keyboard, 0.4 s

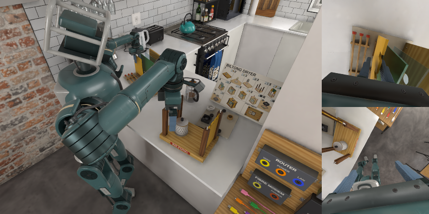R 33 461 495, 0 100 0, 4 0 -100, 110. L -195 740 1457, 3 100 2, 84 -4 55, 26. Base. Camera 899, 0 65 76, 100 0 0

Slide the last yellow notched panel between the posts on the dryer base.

L> x26
